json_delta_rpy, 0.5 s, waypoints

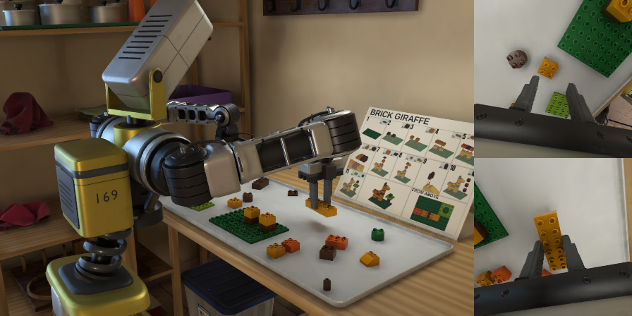R 504 -71 69, 1 0 -100, 100 -9 1, 30. L 380 188 74, 0 0 -100, -94 -35 0, 45. Base. Camera -346 -1005 549, 52 81 -27, 84 -54 -3

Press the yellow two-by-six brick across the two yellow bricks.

{"right": {"position": {"x": -94.7, "y": 54.0, "z": 17.4}, "rotation": {"roll": 0.0, "pitch": 0.4, "yaw": 5.0}, "grip": 0.00}, "left": {"position": {"x": 13.3, "y": 109.0, "z": -9.0}, "rotation": {"roll": 0.2, "pitch": 0.0, "yaw": 14.3}}}
